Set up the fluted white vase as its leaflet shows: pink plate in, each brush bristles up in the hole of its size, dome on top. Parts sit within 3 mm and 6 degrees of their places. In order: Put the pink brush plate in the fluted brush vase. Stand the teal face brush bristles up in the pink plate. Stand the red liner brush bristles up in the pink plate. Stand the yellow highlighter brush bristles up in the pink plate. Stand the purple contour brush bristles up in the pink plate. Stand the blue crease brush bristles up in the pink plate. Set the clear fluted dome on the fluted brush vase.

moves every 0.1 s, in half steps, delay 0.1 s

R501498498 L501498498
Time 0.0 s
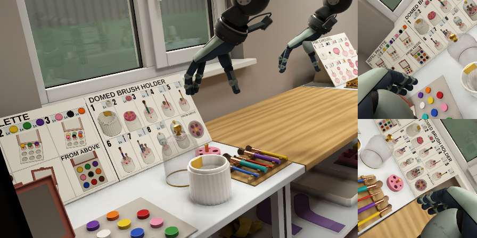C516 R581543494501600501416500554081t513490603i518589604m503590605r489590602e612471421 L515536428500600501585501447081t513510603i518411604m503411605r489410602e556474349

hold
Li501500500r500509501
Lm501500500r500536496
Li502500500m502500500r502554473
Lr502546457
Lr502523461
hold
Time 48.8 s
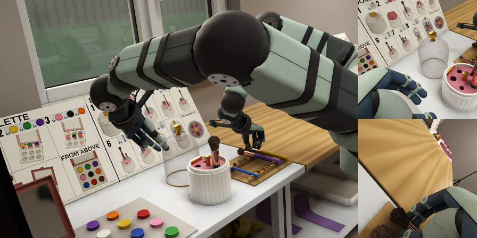C516 R550610516510599509575486565010t513527604i520549605m505549605r492534554e561512492 L482566432559580510543479412022t513478605i520443605m505443605r491466556e516510356

Ri499492497m500493497
Rr500500498
Rr500500498
Rm499494497r500500498
R502496501
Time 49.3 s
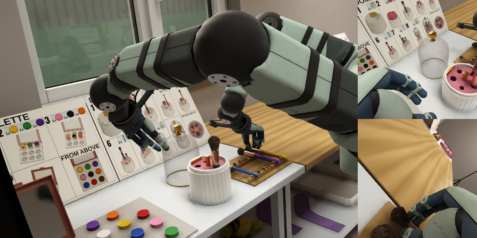C516 R550610516510599509575486565009t513528604i520548605m506549605r492534551e561512492 L482566432559580510543479412022t513478605i520443605m505443605r491466556e516510356

R502482501500498500500r500500498
R499464502499494504500
R493446502496482520500
R483434501491468537500r500501498
R467428492485456550500
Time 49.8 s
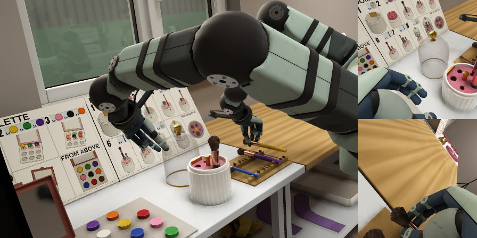C516 R547600517496600507568498574009t513528604i520548605m505549605r492534548e571501495 L482566432559580510543479412022t513478605i520443605m505443605r491466556e516510356

R451428483483450556500
R440428471485448556500
R434428461485448556500r500501500
R433430453485448556500
R430434448485448558500
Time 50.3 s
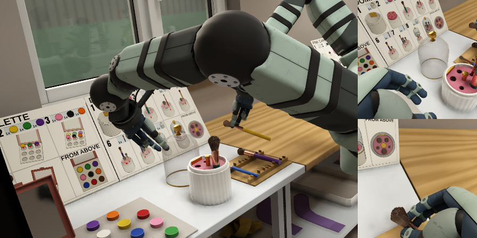C516 R530581507452585480519532593009t513528604i520548605m505549605r492535547e596487505 L482566432559580510543479412022t513478605i520443605m505443605r491466556e516510356

R432436442485448558500
R435438439483448556500
R439444433483448556500
R446450431483448556500
R454458430483448556500
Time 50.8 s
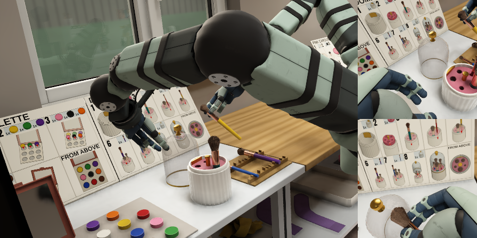C516 R512565489436550442457539581009t513528604i520548605m505549605r492536547e606494522 L482566432559580510543479412022t513478605i520443605m505443605r491466556e516510356

R462462432483450556500
R472470435485450556500
R483480438485450556500
R499494449484452554500
R508506461486456548500
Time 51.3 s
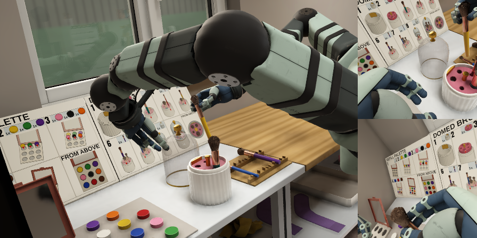C516 R506557471454512412413516547009t513528604i520548605m505549605r492536547e601519539 L482566432559580510543479412022t513478605i520443605m505443605r491466556e516510356

R511518476490470534500
R508522488494482519500
R506516493
hold
hold
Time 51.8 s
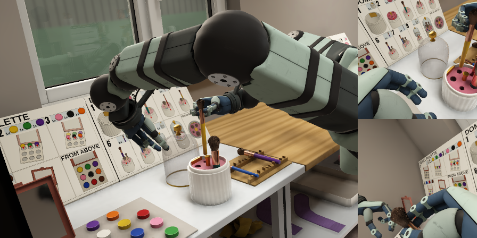C516 R508560468467500406406503533009t513528604i520548605m505549605r492536547e597531542 L482565432559580510543479412022t513478605i520443605m505443605r491466556e516510356

hold
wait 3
R502502499
Rt501516495m500494498
R500500500
hold
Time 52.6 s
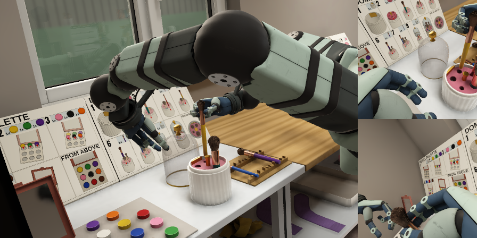C516 R508560468467501406406503533008t512528604i520548605m505549605r492536547e596531542 L482566432559580510543479412022t513478605i520443605m505443605r491466556e516510356

hold
R502500499
R502506499
R500510500
R500510500499500498500
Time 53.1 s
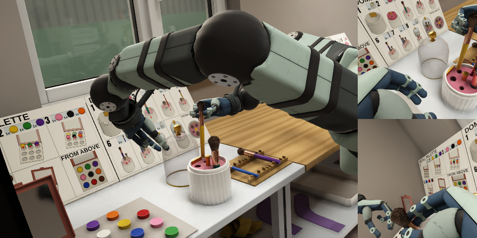C516 R507562468467501406406503533008t512528604i520548605m505550606r492536547e596532542 L482566432559580510543479412022t513478605i520443605m505443605r491466556e516510356

R500510500
R500510500
R500510500
R502510501
R502510501
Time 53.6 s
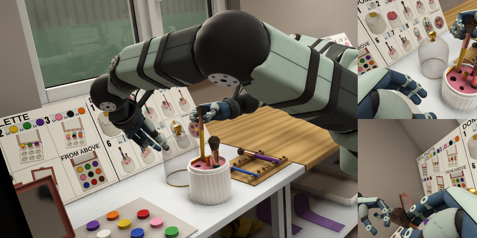C516 R507565468467500405406504533008t512528604i520548605m505550606r492536547e595534542 L482566432559580510543479412022t513478605i520443605m505443605r491466556e516510356

R502510501
hold
R502498501
hold
hold
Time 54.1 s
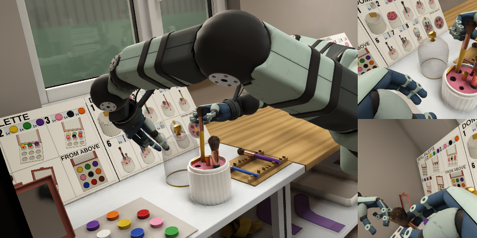C516 R507565468467500405406504533008t512528604i520548605m506550606r492536547e594534542 L482566432559580510543479412022t513478605i520443605m505443605r491466556e516510356

hold
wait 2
R502494499
R502490499
Rt503515494m499492496
hold
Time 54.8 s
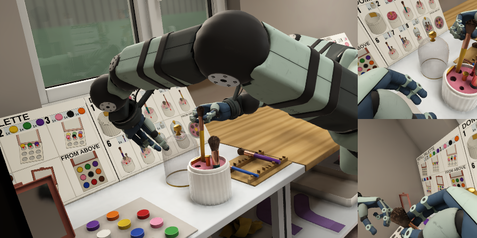C516 R507564468467500406406504533008t512528604i520548605m505550606r492536547e595533541 L482566432559580510543479412022t513478605i520443605m505443605r491466556e516510356

hold
hold
hold
hold
R502500501
R502504501501500498500
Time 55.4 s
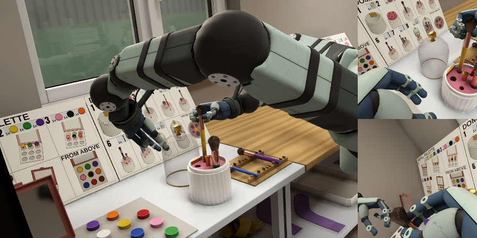C516 R507564468467500406406504533008t513528604i520548605m505549605r492536547e595533542 L482566432559580510543479412022t513478605i520443605m505443605r491466556e516510356

R502510499
R502510499501500498500
R502510499
hold
hold
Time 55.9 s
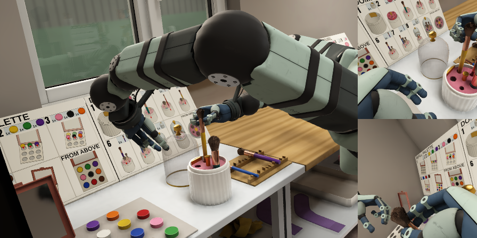C516 R507566468467501406406506533008t513528604i520548605m505549605r492536547e594534541 L482566432559580510543479412022t513478605i520443605m505443605r491466556e516510356

hold
R502520501
R502542501498500501500
R502556501
R500558500
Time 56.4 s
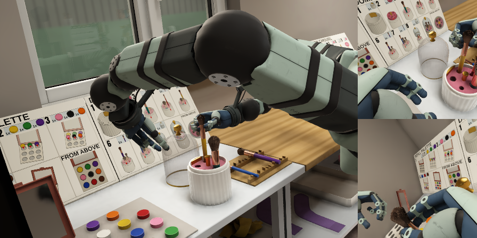C516 R507573468467500405406505533008t513528604i520548605m505549605r492536547e592539541 L482566432559580510543479412022t513478605i520443605m505443605r491466556e516510356

R502554501499500502500
R502546501
R502532499
R502520499
hold
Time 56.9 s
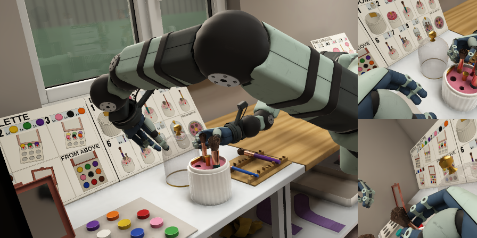C516 R507584468467500405406505532008t513528604i520548605m505549605r492536547e588547540 L482566432559580510543479412022t513478605i520443605m505443605r491466556e516510356

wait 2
Rt501508498i499496499m500497499
Rt501500500i500499500m500499500
Rt500499500i500501500m500501500
hold
Rt500500499i500501500m500501500
Rt500499500i500502500m500502500
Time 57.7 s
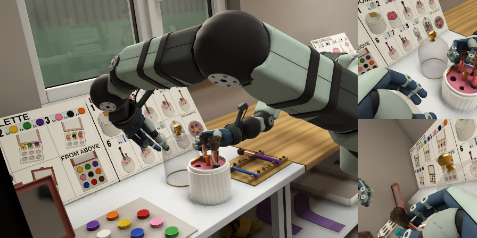C516 R507584468467500405406505532012t513526604i520550606m505551605r492536547e588547540 L482566432559580510543479412022t513478605i520443605m505443605r491466556e516510356

Rt500497500i500504500m500503500
hold
Rt500498500i500504500m500503500r500499502
Rt500501500i500502500r500499504
R505500510t500501500r500498505 L508498507499504504500
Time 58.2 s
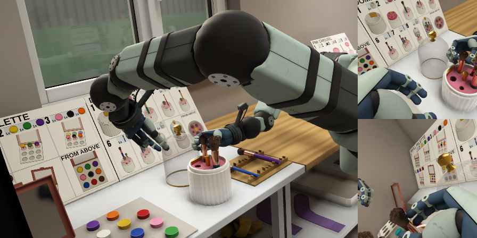C516 R507584468467500405406505533019t513523604i520555606m505554605r492535549e588547540 L482566432559580510543479412022t513478605i520443605m505443605r491466556e516510356

R510500524r500499505 L517496520500512508500
R519494541506496502500r500499504 L531490543499522516500
R526484554514490502500r500500503 L547486564499532523500
R527470569527480502500 L565488582500540529500
R526456585539470501500 L577494597503548530500
